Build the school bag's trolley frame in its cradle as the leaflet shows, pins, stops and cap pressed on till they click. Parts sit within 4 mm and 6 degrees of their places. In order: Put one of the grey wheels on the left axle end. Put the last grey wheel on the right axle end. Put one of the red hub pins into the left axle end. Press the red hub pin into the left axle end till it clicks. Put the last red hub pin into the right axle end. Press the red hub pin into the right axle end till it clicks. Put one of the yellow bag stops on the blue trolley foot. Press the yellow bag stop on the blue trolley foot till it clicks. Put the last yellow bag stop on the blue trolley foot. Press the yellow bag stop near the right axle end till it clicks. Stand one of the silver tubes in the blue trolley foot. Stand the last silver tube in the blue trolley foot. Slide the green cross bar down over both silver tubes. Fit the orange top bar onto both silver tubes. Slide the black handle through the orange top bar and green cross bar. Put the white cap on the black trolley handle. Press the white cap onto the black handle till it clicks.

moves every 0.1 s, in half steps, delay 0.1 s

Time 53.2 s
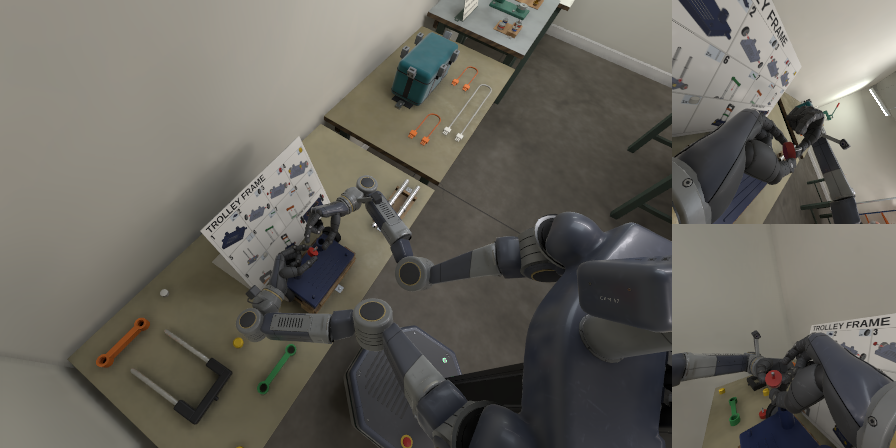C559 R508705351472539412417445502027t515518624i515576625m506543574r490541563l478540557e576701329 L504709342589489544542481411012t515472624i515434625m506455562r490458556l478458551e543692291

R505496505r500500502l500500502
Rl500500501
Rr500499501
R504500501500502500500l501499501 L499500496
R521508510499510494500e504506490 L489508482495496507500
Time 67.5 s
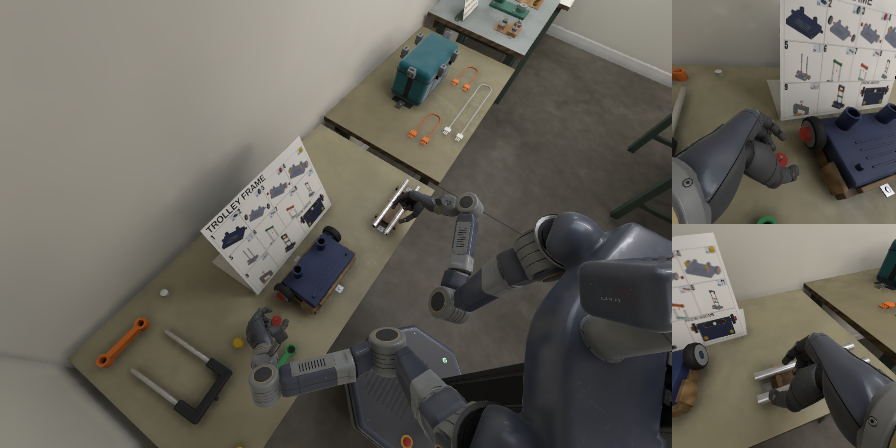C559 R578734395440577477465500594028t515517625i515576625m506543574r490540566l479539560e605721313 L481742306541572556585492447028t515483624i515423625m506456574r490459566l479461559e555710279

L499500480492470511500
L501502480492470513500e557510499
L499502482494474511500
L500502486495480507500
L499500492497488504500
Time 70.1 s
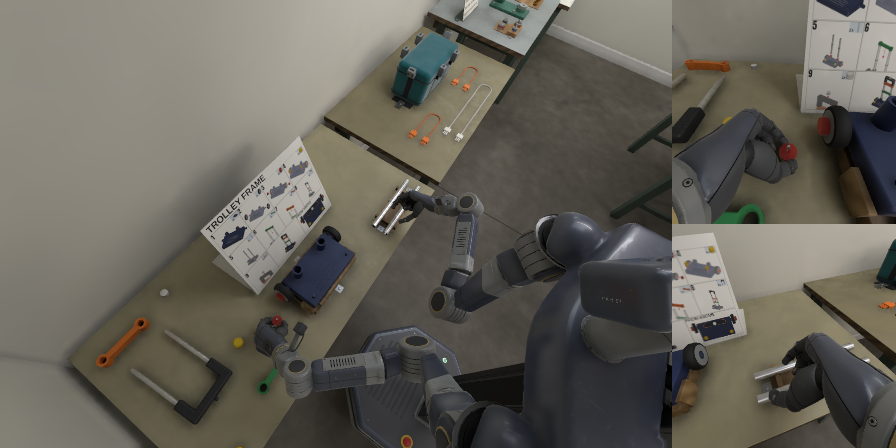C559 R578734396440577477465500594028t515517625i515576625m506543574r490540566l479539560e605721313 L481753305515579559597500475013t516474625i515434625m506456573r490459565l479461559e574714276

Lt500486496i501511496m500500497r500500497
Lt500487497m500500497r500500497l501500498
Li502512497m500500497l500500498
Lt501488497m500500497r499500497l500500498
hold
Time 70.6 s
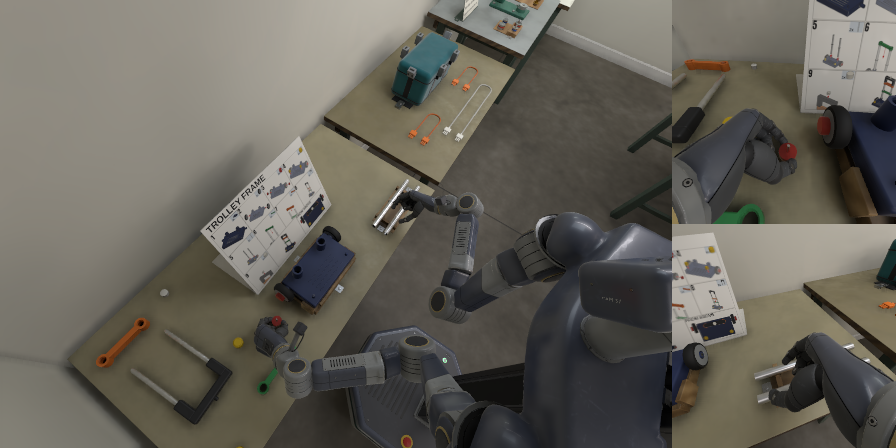C559 R578734396440577477465500594028t515517625i515576625m506543574r490540566l479539560e605721313 L481753305515579559597500475013t516473624i515433625m507456568r491460561l479461555e574714276

R500494500 L502494500m500500497r500500497l500499498
R491464507500496502500 L506470501501498496500
R484434511498492502500e499504557 L512442504500496490500m500500497r500499498l500499498e497480528
R482416513498490502500e459486576 L522432512497492481500e497470540
R479406519497488504500 L532438516497488471500t501485496i502515496m500499498l500499499e499466544
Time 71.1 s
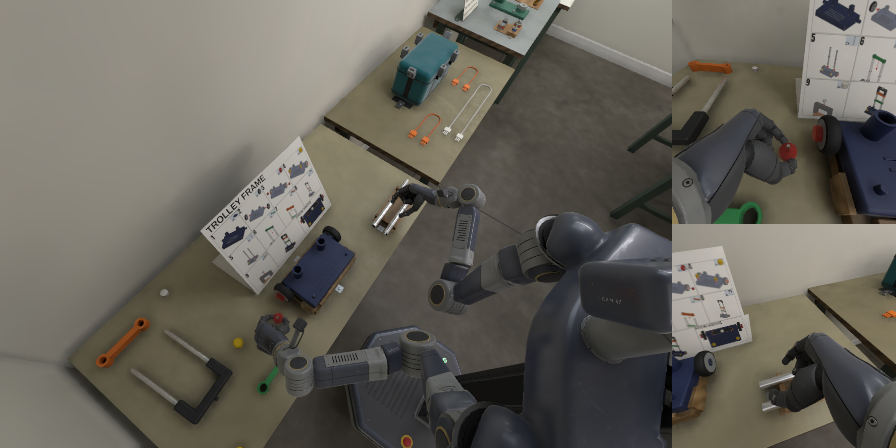C559 R576724397440576474461501592028t515517625i515576625m506543574r490540566l479539560e605722319 L483745306518579559597495477013t516473624i516433625m507456564r490459558l479459552e574713279

R476400520497488504500 L536444516497486467500t501482494i502519494r500499499l500499499
R477398518497488504500 L535450518498488465500t502479493i503521493
R479408515498490502500 L529460521497490469500t502476492i503524491r500499499
R479422515500494502500e490472561 L520470524496490473500t502473490i504527489r499499499
R476430512499496504500e537502559 L516474525496490475500t502474491i504526490
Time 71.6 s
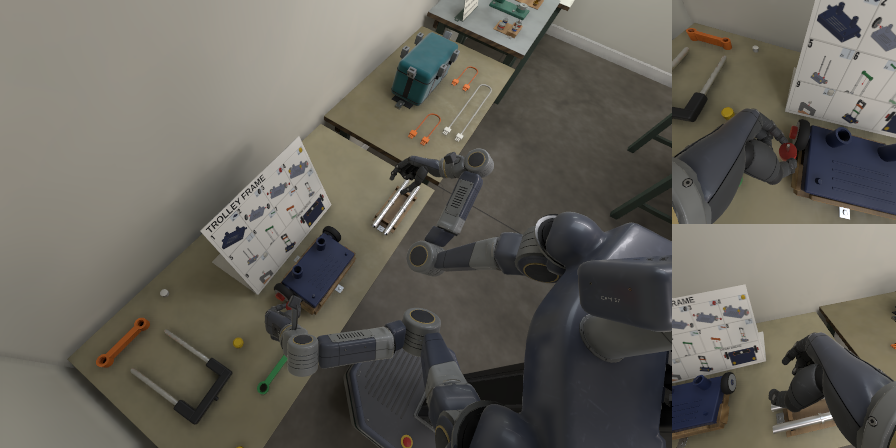C559 R569698402442574466452502588028t515517625i515576625m506543574r490540566l479539560e589710342 L492732312533573560593466489013t516472624i515434625m507455563r490458556l478458551e574703290

R466424510499496504500e544502562 L517472533496490473500t501482494i503518494r500499499l500500499
R454416510497498504500e524482563 L519470542497488469500t500489497i502512497r500499499
R434422505499506506500e499476540 L516472547498488465500
R419440499501514506500e478480509 L514474551496488465500
R408470482503520505500 L513474553496486465500
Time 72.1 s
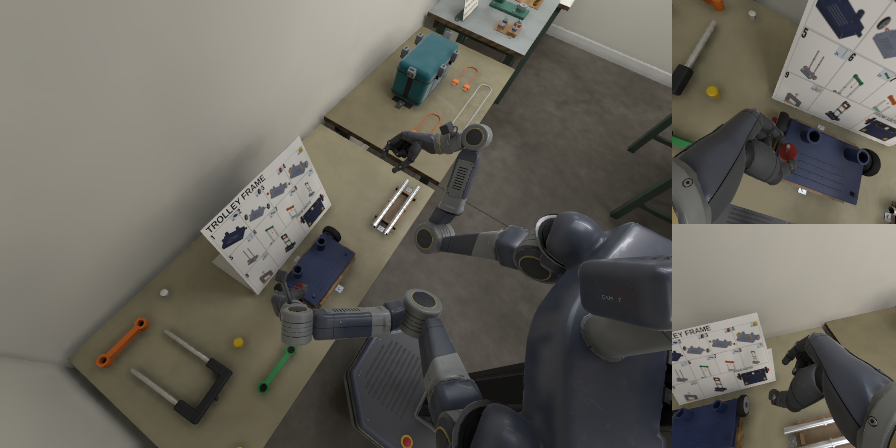C559 R556678406439572466453502588028t515517625i515576625m506543574r490540566l479539560e594706358 L497724323547563562580440501014t516473624i515434625m507455563r490457555l478458550e571693298

R406500466504522503500 L513476553497486467500
R413524451502520502500 L513478555497486467500
R423538440502514502500 L513478557496486465500
R432548436502510502500 L510478559496486465500
R436554432500508500500 L510478561498486465500t501486496i503514496
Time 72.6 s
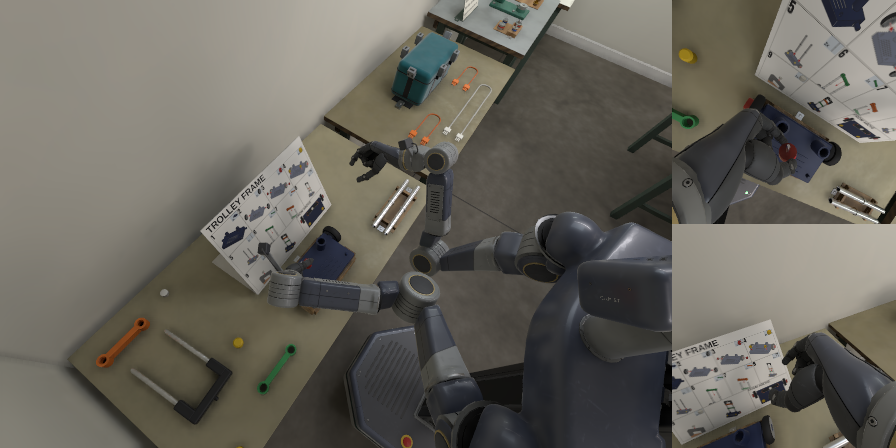C559 R532682395433571478468500595028t515517625i515576625m506543574r490540566l479539560e591711345 L501717340557548567555417513014t516473624i515434625m507455563r490457555l478458550e565680305

R441556429500506500500 L510480561498486465500t501483495i503517495r500500501
R445556430500504500500 L510480561495486467500t501480494i503520493
R454552437 L512480561495486467500t502477493i503523492
R462542447500502500500 L512480561498486465500t502474491i504525490e459458501
R479524468 L510482559498486465500t502471490i505528489
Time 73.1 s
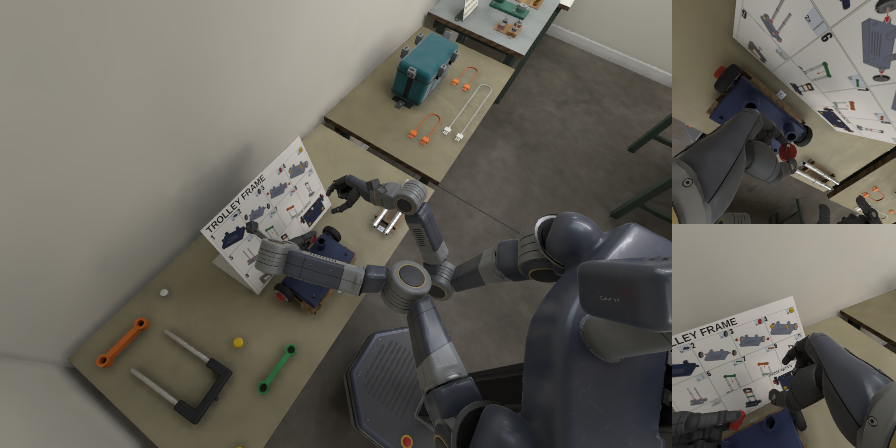C559 R517697377432571480472500596028t515517625i515576625m506543574r490540566l479539560e600719330 L504711357561531573523405522013t516473624i515434625m507455563r490457556l478458550e557670307

L510480559497486467500
R500500498 L510484550497488471500
L509484540498490477500t503472489
L507490521498494488500
L503496505501498496500t504478493i501522492r500500499
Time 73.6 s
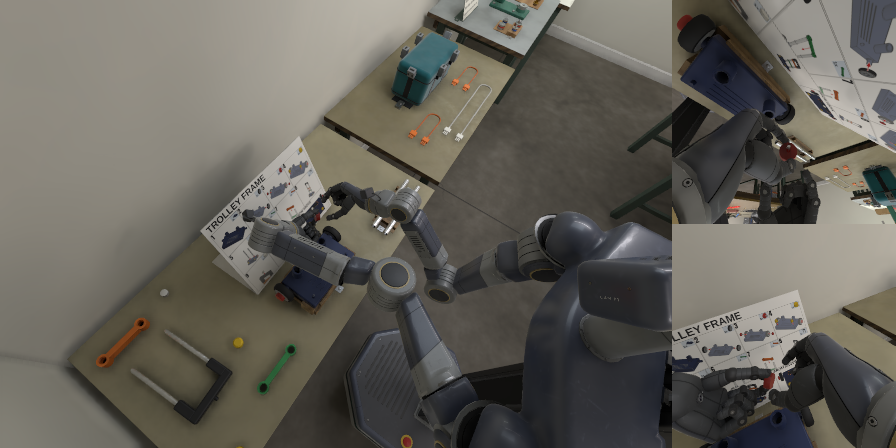C559 R514699375432571481473500596028t515517625i515576625m506543574r490540566l479539560e602720328 L506707372559517579494403525012t515472624i518434625m507455563r490457556l478458550e547662305

Lt503487497i499514496m500499499
Lt503489497i499512496
hold
Lm500500501
hold
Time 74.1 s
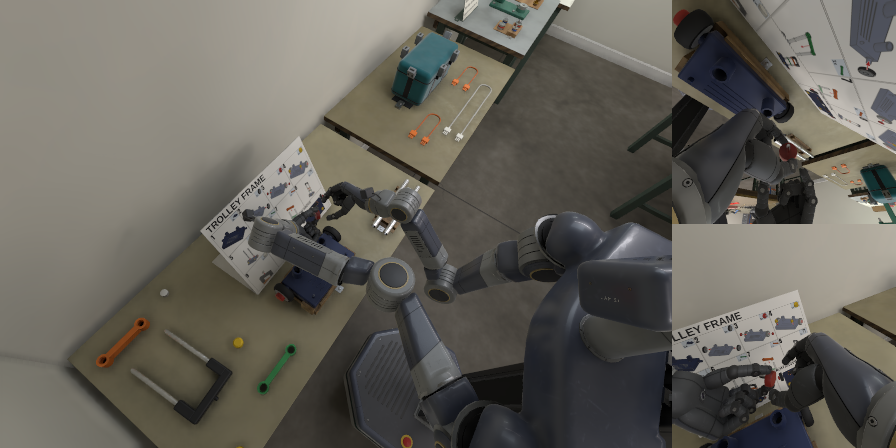C559 R515699375432571481473500596028t515517625i515576625m506543574r490540566l479539560e602720328 L506706372559517579493403525014t517473624i515434625m507454562r490457555l478458550e546662305

L501500496
hold
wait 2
R490512498500496500500
R478524496500492500500
R475528494
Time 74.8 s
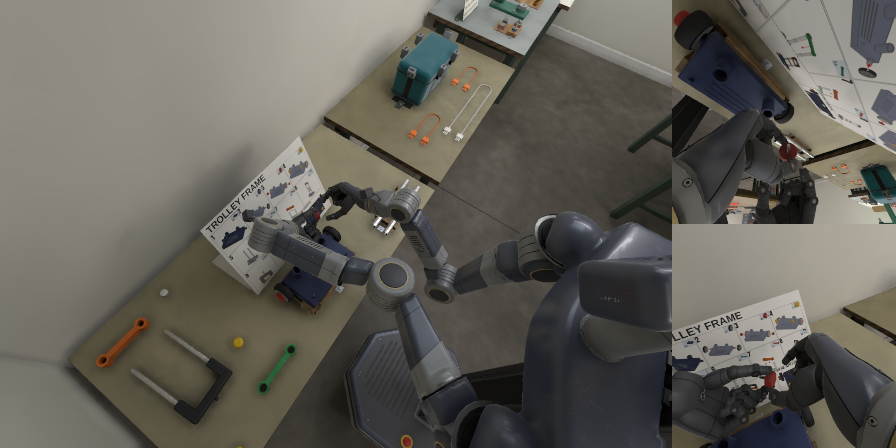C559 R514700375433571480471500596028t515517625i515576625m506543574r490540566l479539560e602720328 L506707372559517579493403525014t517473624i515434625m507454563r490457555l478458550e546662305

R477524492500498500500
R487514492
Lt499488497
R500498498
Rt500505500i500497501
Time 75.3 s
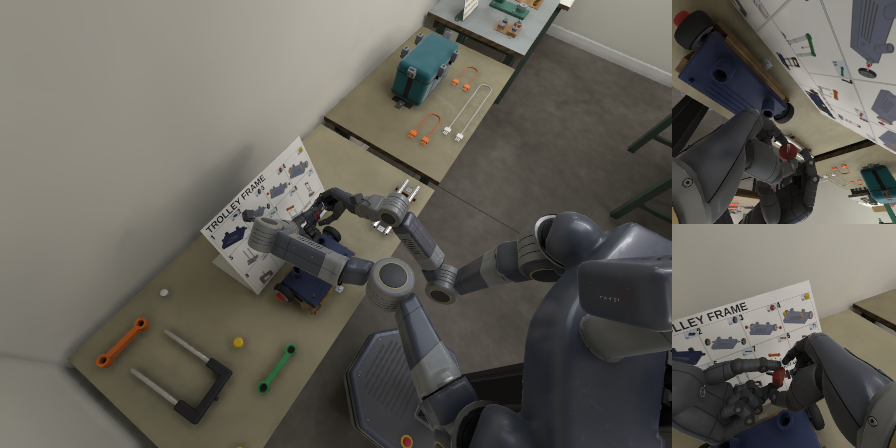C559 R509706374433571478469500595028t515517625i515576625m506543574r490540566l479539560e603721328 L506707372559517579493403525014t517473624i515434625m507454563r490457555l478458550e546662305

Rt500513500i500489501
Ri500488500
Rt500506500i501492500
Rt501509497i502491497m500500499r500500499l500500499
Rt502522493i503479493m500500497r500500497l500500498
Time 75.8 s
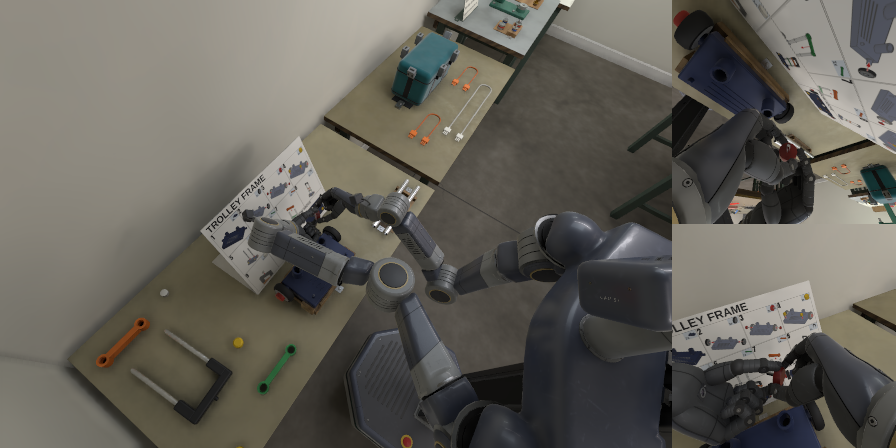C559 R509706374433571478469500595015t515526625i515568626m506543574r490540566l479539560e603721328 L506707372559517579493403525014t516473624i515434625m507454563r490457555l478458550e546662305

Rt503534486i505469486l501500497
Rt503534486i505468486m500500497r500500497
Rt504535485i506467485m500500497r500500497l501501497
Rm500500497r500500497
Rt504534486m500500497r500500497l500500498
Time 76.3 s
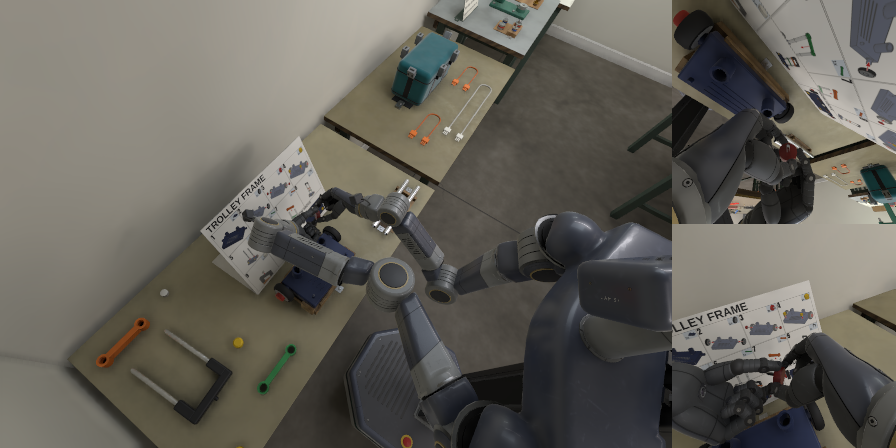C559 R509706374433571478469500595012t515528624i516566625m506543570r490540562l479539556e603721328 L506707372559516579493403525014t516473624i515434625m507454563r490457555l478458550e546662305

Rm500500497r500500497l500500498
hold
Rm500500497r500501497l500501498 Lt501490498i501509498
Lt500497499i500503499
Lt500501500i500499500
Rm500501498r499501499l500501499 Lt500502500i500498500
Lt500503500i500497500
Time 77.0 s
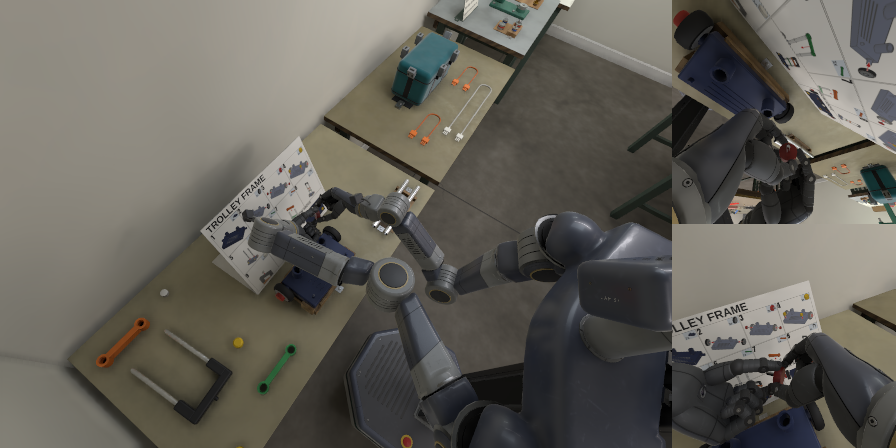C559 R509706374433571478469500595012t515528624i516566625m507544565r490541557l479540552e603721328 L506707372559517579493403525016t516475624i515433625m507454563r490457555l478458550e546662305

Lt500504500i500496500
Rm500501499r500502499l500501499 Lt500507500i500493500m500501505r500502504l501502502
Lm500502507r500501503l501502505
Lt500503500i500496500m500502507r500502507l500501504
Lm500501506r500501504l500501506
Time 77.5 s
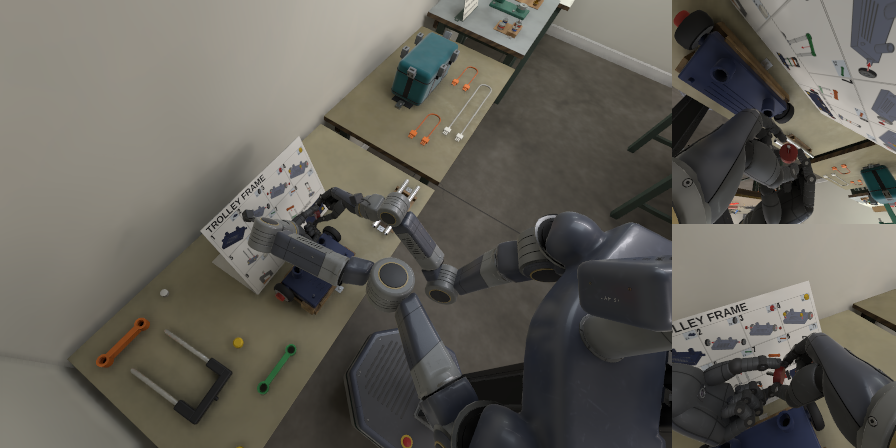C559 R509706374433571478469500595012t515528624i516566625m506545563r490542556l478542551e603721328 L506707372559517579493403525026t516482624i515426625m507456567r490459558l478460552e546662305

L499498496i500499500m500500505
L489496482r500500502l501501504
L479492466r500500502
Rt506534485 L474490459r500500502
L476490463r500500502
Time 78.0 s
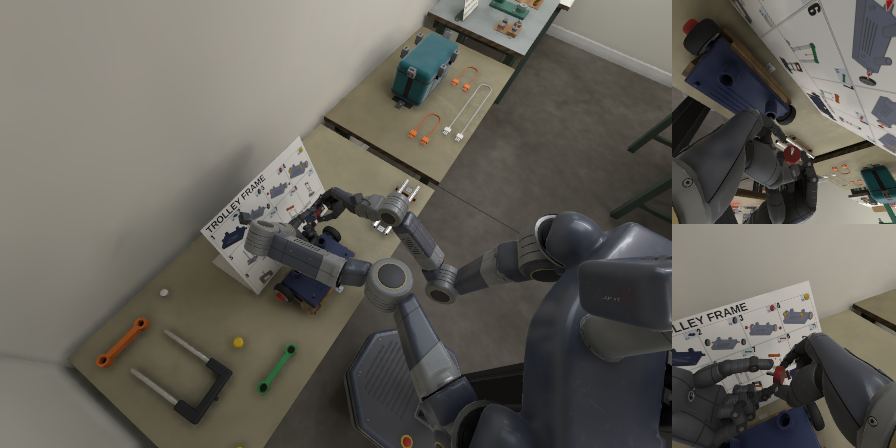C559 R509706374433571478469500595013t515528624i516566625m506545563r490543556l478542551e603721328 L503706368559517579493403525027t516482624i515424625m507456574r490460563l479461559e545662305

L486494477r500500502
hold
hold
hold
hold
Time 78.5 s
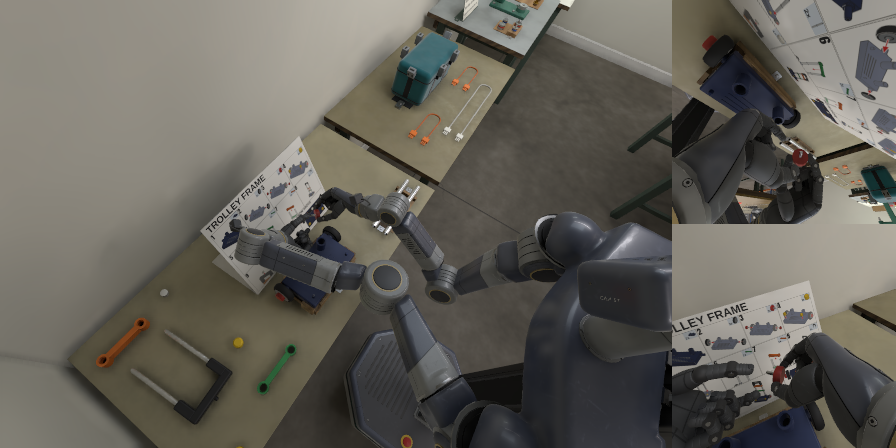C559 R509706374433571478469500595012t516528624i516566625m506545563r490543556l478542551e603721328 L500705363559517579493403525027t516482624i515424625m507456574r490460566l479461559e543662304

R516516511500490500500 L494504473500502512500
R533534524500480498500 L486512449500506524500
R545548534500474498500 L483516434499508530500e523518506
R550558539502468500500 L480518428500508535500e526524504
R552562541502466500500 L478518425500510536500e524528502
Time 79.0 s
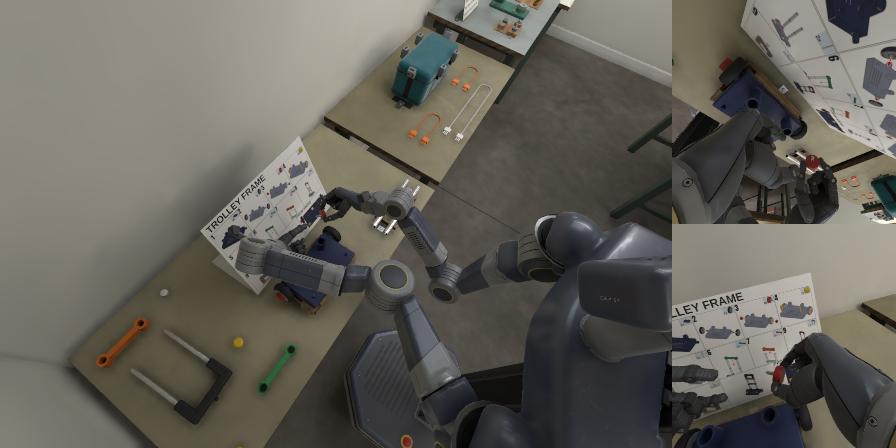C559 R515712378438572470457500590012t516528624i516566625m506545563r490543556l478542551e608722329 L497708354558526577509404525027t516482624i515424625m507456574r490460566l479461559e547665305

R550564541500466500500 L480518426500510535500
R545566536500466500500 L478518425500510535500
R541566533502466500500 L478520423500510536500
R531572523502466498500 L480520424500508536500
R518574513502468498500 L480518424500508536500
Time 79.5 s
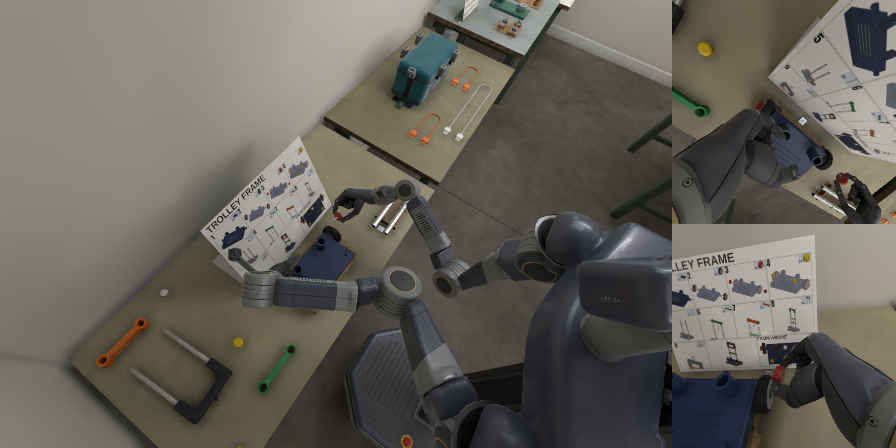C559 R528731388450572452430500572012t516528624i516566625m506545563r490543556l478542551e612723334 L491714333553545572543413523027t516482624i515424625m507456574r490460566l479461559e553675304

R501558496502476500500 L478518423500510536500
R489536482502486500500 L480520426500510535500e509538485
R489516482 L480520424500508535500
R497504491500498498500 L480520424500508536500
L480520424500510536500
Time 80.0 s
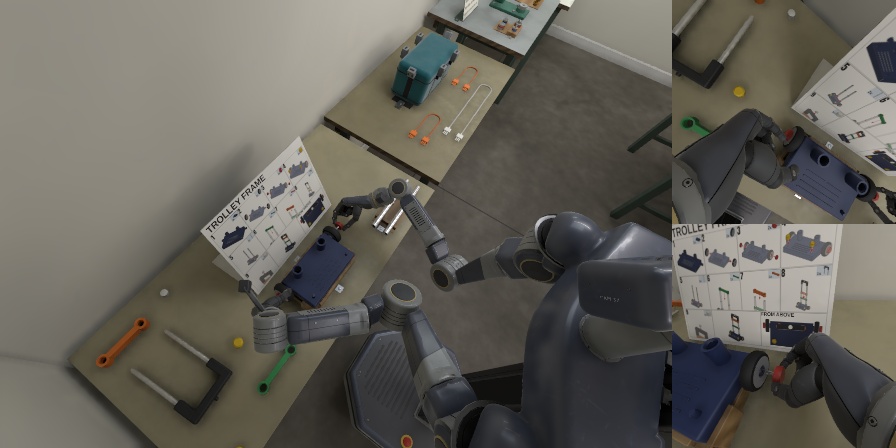C559 R529745387460573444418500557012t516528624i516566625m506545563r490543556l478542551e610722337 L484720313540561568572433518027t516482624i515424625m507456574r490460566l479461559e557686300

L480520424500510536500
L480522424500508536500
L480522424500508535500e501538470
L480520424500508535500e497536469
R500498498 L480520424500508536500e498538465
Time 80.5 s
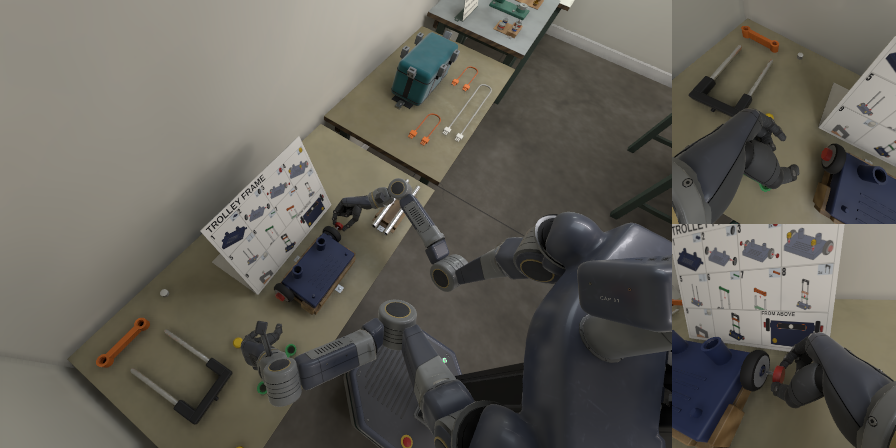C559 R529745387461573444418500557012t516528624i516566625m506545563r490543556l478542551e610722337 L478727292523572565592461511027t516482624i515424625m507456574r490460566l479461559e558699292

L482522424500510536500e498538461
L484522426500510535500e494534461
L485520435501506531500
L486516449500504524500
L494508473500504514500
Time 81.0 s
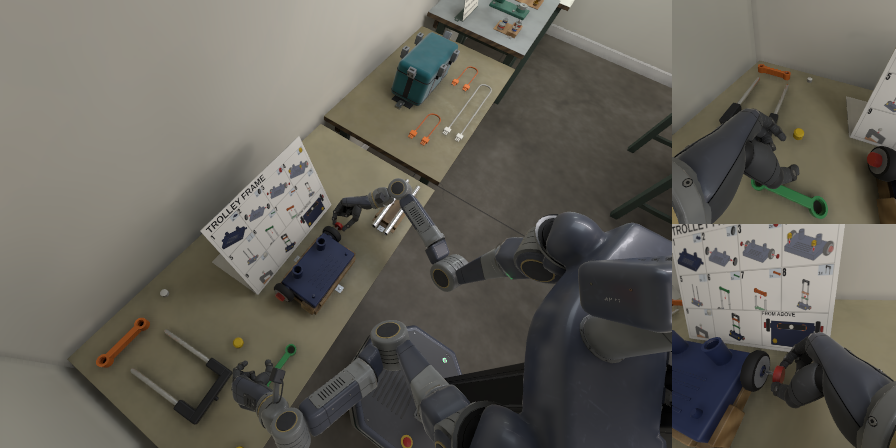C559 R529744387461573444418500557012t516528624i516566625m506545563r490543556l478542551e610722337 L472733272503577564600493503027t516482624i515424625m507456574r490460566l479461559e557708282

L500500490
L502498498
hold
hold
R500498498502500500500
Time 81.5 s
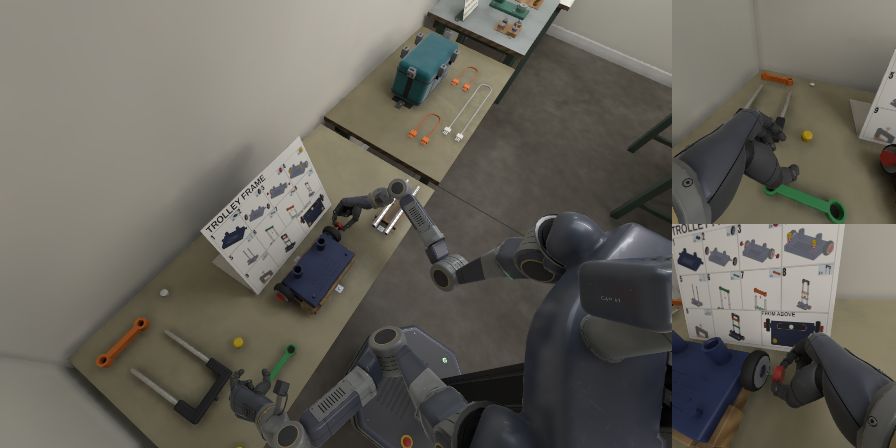C559 R529745387461573444418500557012t516528624i516566625m506545563r490543556l478542551e610722337 L471734268500577564600500501027t516482624i515424625m507456574r490460566l479461559e556710280

R499498496
R495498491
R494498487
R492500485
R492500485500498500500
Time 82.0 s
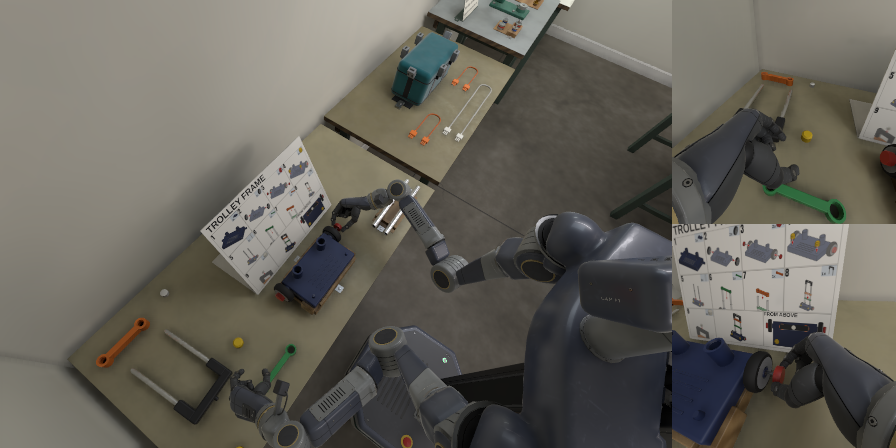C559 R528744386461573444418500557012t516528624i516566625m506545563r490543556l478542551e611722337 L471734268500577564600499501027t516482624i515424625m507456574r490460566l479461559e556710280

R491500482
R491500482
R495500483 L500500498
hold
hold
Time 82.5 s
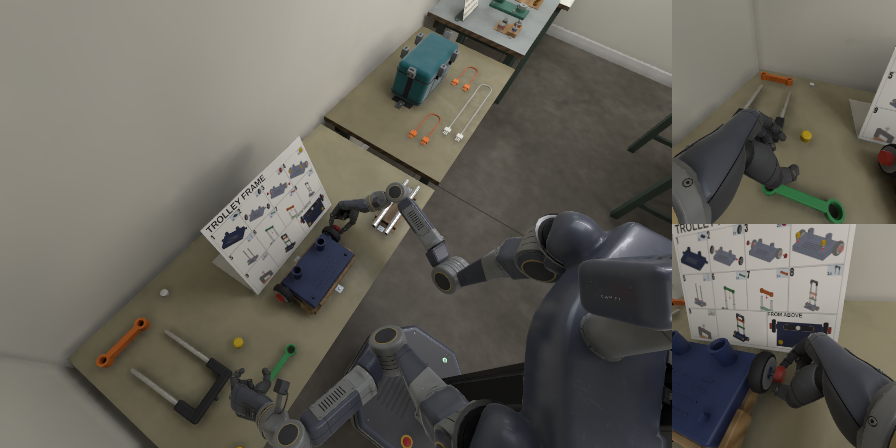C559 R526744384461573445418500557012t515529624i516566625m506545563r490543556l478542551e611722336 L471734269500577564600500501027t516482624i515424625m507456574r490460566l479461559e556710280

R491500480498496500500
R488500476
R491500478
hold
hold
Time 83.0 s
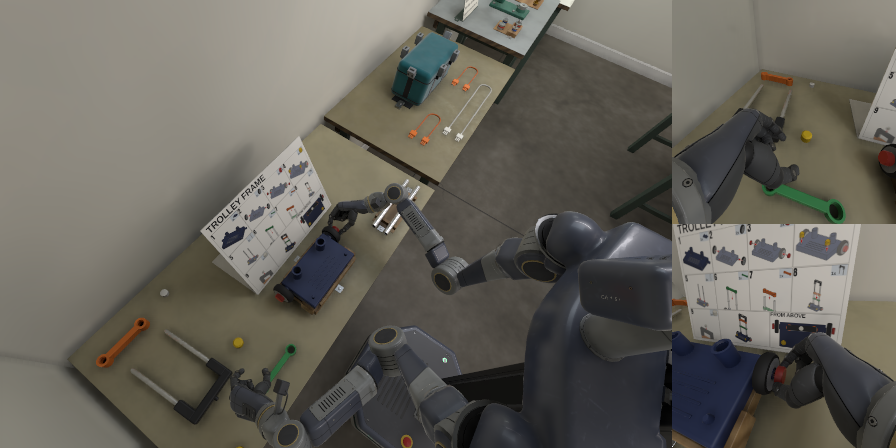C559 R525744383461573444418500557012t514529624i515567625m506545563r490543556l478542551e611722335 L471734269500577564600500501027t516482624i515424625m507456574r490460566l479461559e556710280

Rt505525491i504474490
Rt501509498i501491498
Rt500499500i500501500
Rt501498500i501502500
Rt501496500i501502500
Rt501496500i501503500
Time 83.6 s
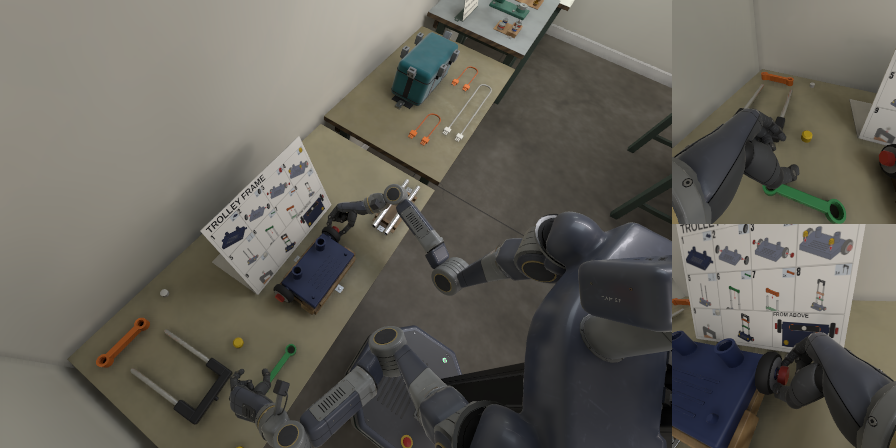C559 R525744381461573444417500557015t513527624i515570625m506545563r490543556l478542551e611723335 L471734268500577564600499501027t516482624i515424625m507456574r490460566l479461559e556710279

Rt501491500i501508500m500499505r500498504l500498504
Ri501509500m500498507r500499504l500499503
R497500493500498500500i501509501m500499508r500498507l501498506
Rt501497501i501507501m500500506l500500503
R500498498m500500505r500500504l500500503
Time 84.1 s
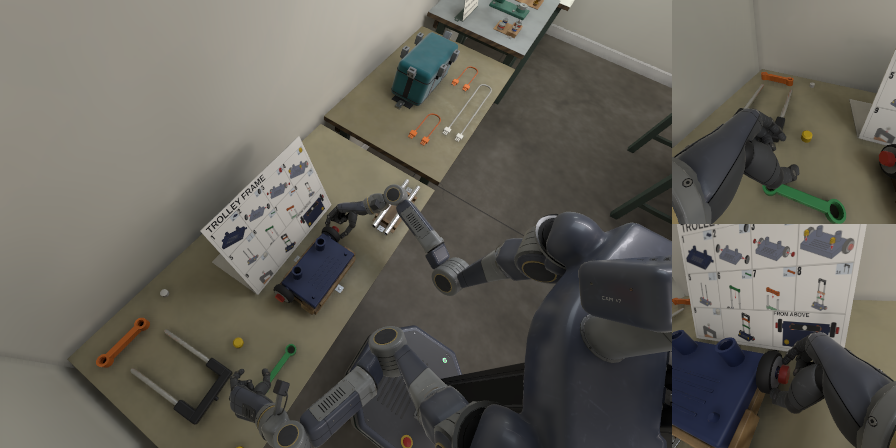C559 R525745381462573444417500556027t514519624i515578625m506544570r490541562l478540556e611723335 L471734268500577564600499501027t516482624i515424625m507456574r490460566l479461559e556710280

R505498505i501500500r500500504l501499503
R514498514t501505500i501495500r500500502
R520498515t501513498i501486498m500500498r500500499l501499500
R525498510t502522495i502479496m500500497r500500497l500500497
R529498497t499496500i499501500m500500501r500500501l500500501
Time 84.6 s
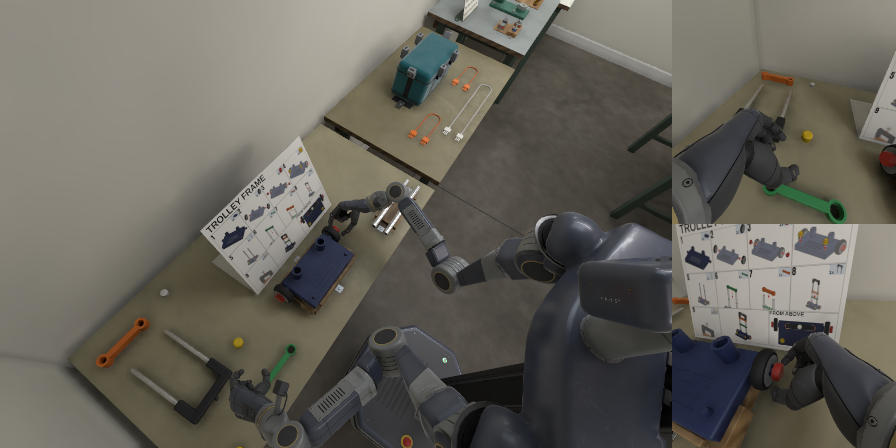C559 R527744384462573443417500556017t516525624i516572625m506544573r490541565l479539558e611722336 L471734268500577564600499501027t516482624i515424625m507456574r490460566l479461559e556710280

R531496483i498506501r500500502l500500502
R524496476i499508501l500500502
R512496478t500494501i500502500r500500501l500500501
R499498482i501499500
R491500480i501496500
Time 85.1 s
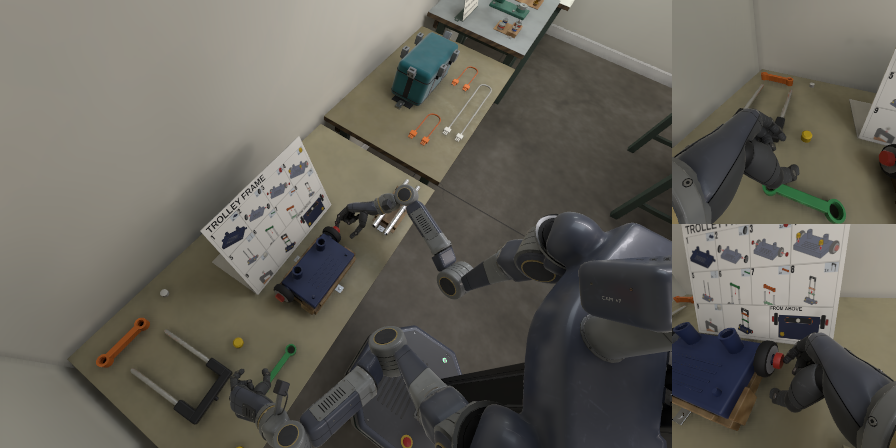C559 R533744381461573444418500557029t515519624i513581625m507543574r490540566l479539560e615724333 L471734268500577564600500501027t516482624i515424625m507456574r490460566l479461559e556710280

R488500476500494500500i502494500
R487500471498492500500i503492500
R484500465498490500500i503490500
R481502456498486500500i504489500
R476502449498482500500i504487500
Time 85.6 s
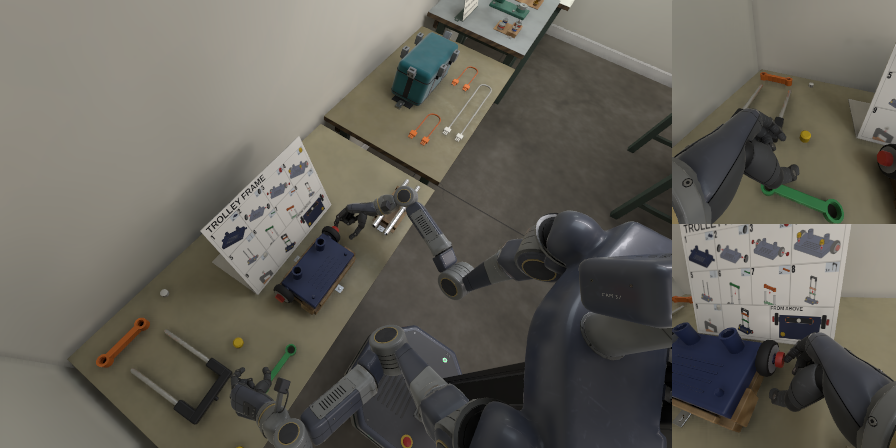C559 R533744381461574445418500558030t515518625i513583625m506544574r490540566l478539560e616724332 L471733269500577564600500501027t516482624i515424625m507456574r490460566l479461559e556710280

R473504441496478499500i505485500
R469504434496476499500i505484500
R466506427494474501500i505482499
R466506425494472501500i506480499
R497496493502500500500i506479499 B500500500
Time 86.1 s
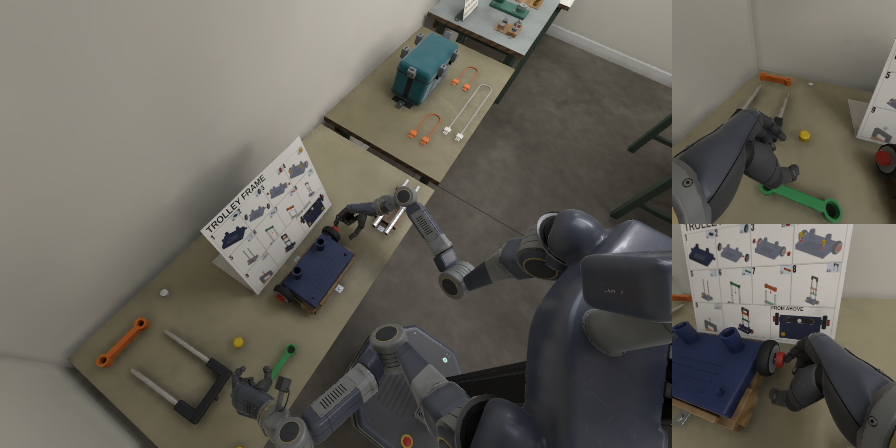C559 R533744381462574445418500557030t515518625i512583625m506544574r490540566l478539560e616724332 L471733270500577563600500501027t516482624i515424625m507456574r490460566l479461559e556710280

Ri506478498
Ri505482498
R495502483
Ri504490498
Ri503493499
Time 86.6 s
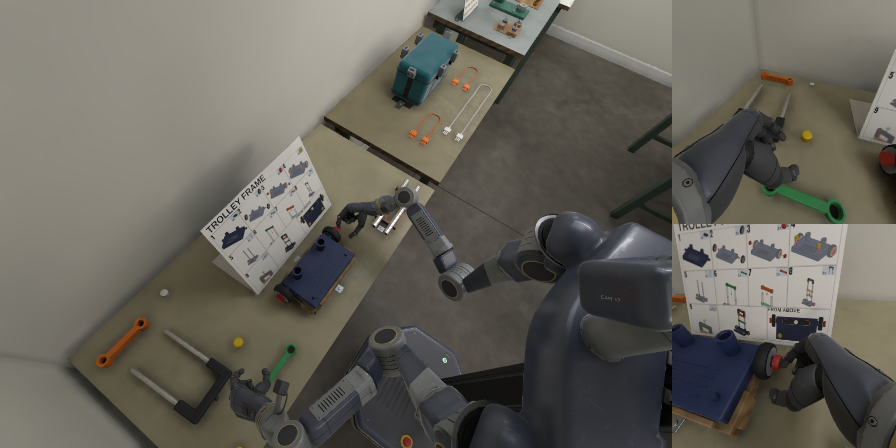C559 R533744382460575448420499560022t515518625i516568625m507544574r490540566l478539560e617724331 L471734269500577564600500501027t516482624i515424625m507456574r490460566l479461559e556710280

Ri502495499
R497500483498494500500i502498500
R503502484i501501500
R499502484i501503501
R493502481i501504501
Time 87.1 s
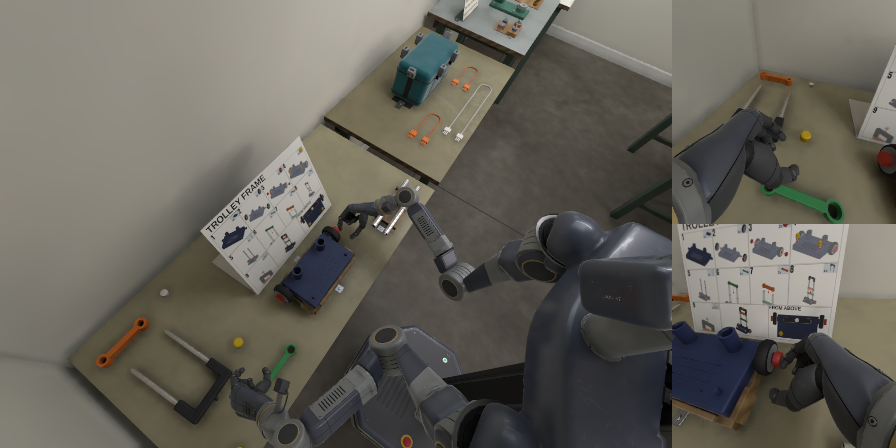C559 R534744381461575447419500559021t515519625i517567624m507544574r490540566l478539560e617724331 L471734269500577564600500501027t516482624i515424625m507456574r490460566l479461559e557710280

R488502476i500505501
R485502469498492500500i500507501
R480502462498488500500i501508501
R477502458498486500500i502508501
R474504451496484499500i502509502
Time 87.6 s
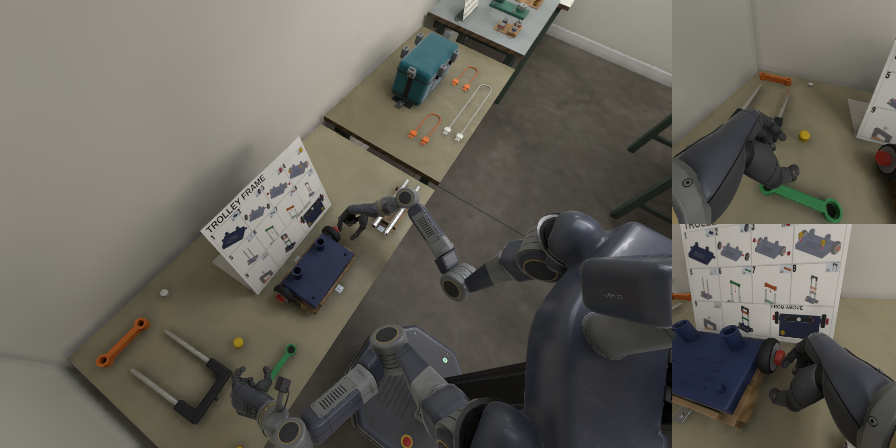C559 R534744380462575447419500558023t515519625i515569624m507544575r490540566l478539560e618725331 L471733270500577564600500500027t516482624i515424625m507456574r490460566l479461559e557710280

R469504442496482501500i503510502
R465504433496480501500
R460504426496476501500i503510503
R495498493500500500500i504511503 B500500500
hold
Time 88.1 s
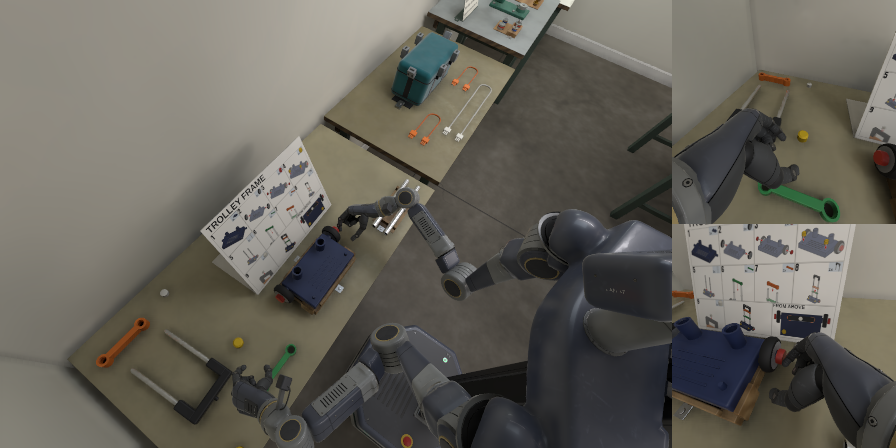C559 R534744379463576446418500557024t515519625i514572624m507544575r490540566l478539560e618725331 L472733271500577564600500500027t516482624i515424625m507456574r490460566l479461559e556710280

Ri504508502
R494500487i503503501
Ri504499501
Ri504496500
R492500487500494500500i504494500
